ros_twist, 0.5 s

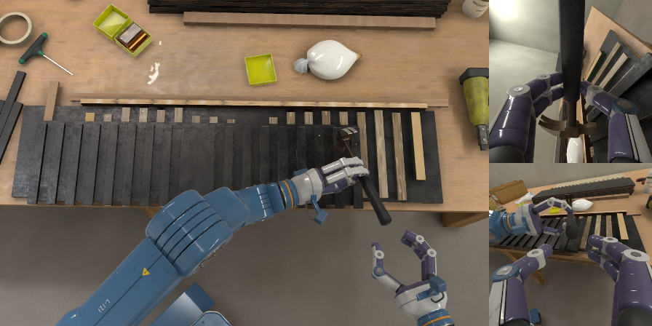R 653 -36 152, 42 85 -31, 87 -48 -14, 50, tips 0 -34 145, 12 32 146, -12 32 146. L 724 113 120, 90 -44 -7, -15 -14 -98, 18, tips 0 20 145, 12 -16 146, -12 -14 146. Camera 362 89 1136, 19 20 -96, 72 -70 0

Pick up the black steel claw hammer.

right_twist: {linear: {x: 0.020, y: 0.031, z: -0.027}, angular: {x: 0.01, y: -0.06, z: 0.05}}
right_gripper: {position: 0.050}
right_thumb: {thumb_x: 0.000, thumb_y: 0.000, thumb_z: 0.000}
right_index: {index_x: 0.000, index_y: 0.000, index_z: 0.000}
right_middle: {middle_x: 0.000, middle_y: 0.000, middle_z: 0.000}
left_twist: {linear: {x: 0.000, y: 0.001, z: -0.023}, angular: {x: 0.00, y: 0.00, z: 0.00}}
left_gripper: {position: 0.003}
left_thumb: {thumb_x: 0.000, thumb_y: 0.000, thumb_z: 0.000}
left_index: {index_x: 0.000, index_y: 0.000, index_z: 0.000}
left_middle: {middle_x: 0.000, middle_y: 0.000, middle_z: 0.000}
